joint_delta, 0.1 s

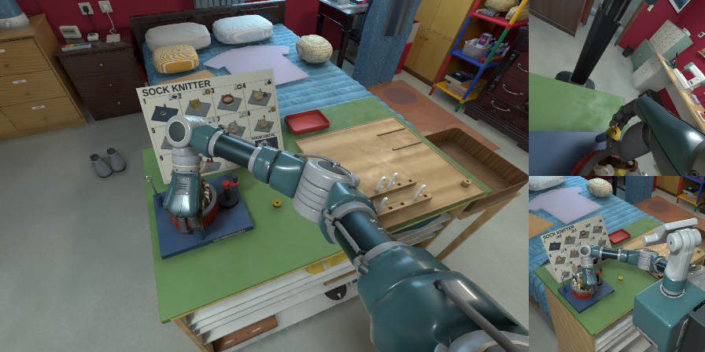R joints 65 14 -66 62 95 -104 -106, 519 6 99, 0 1 -100, -90 45 0, 18, tips 15 29 124, 24 61 126, 6 63 125, -10 42 56, -22 41 51. Torso joints 707. Base. Head -20 47. Camera 130 -29 648, 64 -23 -73, -34 -94 0

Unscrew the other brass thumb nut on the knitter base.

R479529525541501551598487t500499500i500501500m500501500r500500500l501499500 B500500500
